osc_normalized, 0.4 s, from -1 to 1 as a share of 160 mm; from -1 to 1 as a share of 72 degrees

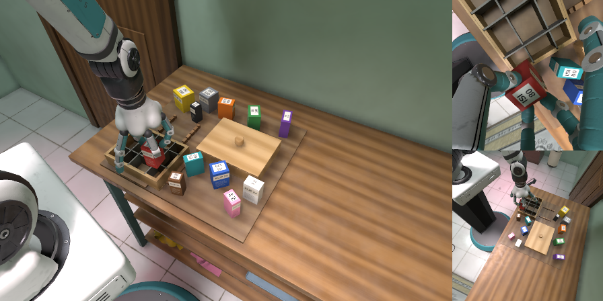R 375 163 168, 10 2 -99, 30 -95 1, 34, tips 0 -25 146, 90 -29 145, 14 20 146, -14 20 146, -90 -29 145. Base. Camera 149 -304 685, 48 46 -75, 68 -73 -1

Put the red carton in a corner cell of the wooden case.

[-0.019, 0.056, -0.030, 0.004, 0.003, -0.052, 0.76, 0.000, 0.000, 0.000, -0.004, 0.006, -0.001, 0.007, -0.010, 0.000, 0.000, 0.000, 0.000, 0.004, 0.006, -0.001, 0.000, 0.000, 0.000]
